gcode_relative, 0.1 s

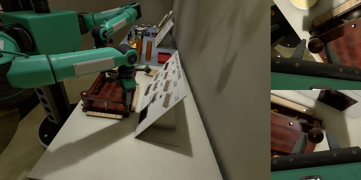R 639 -159 110, 0 0 -100, 70 -72 0, 50. L 373 60 111, 0 0 -100, 92 -39 0, 50. Base. Camera 844 -609 514, -28 76 -58, 93 37 5

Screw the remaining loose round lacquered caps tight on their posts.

T1 G91 G1 X-0.2 Y-0.2 Z0.7 A0.0 B0.1 C-0.2 S10.2
T2 G91 G1 X-0.4 Y-0.9 Z0.1 A0.0 B0.0 C0.0 S10.1
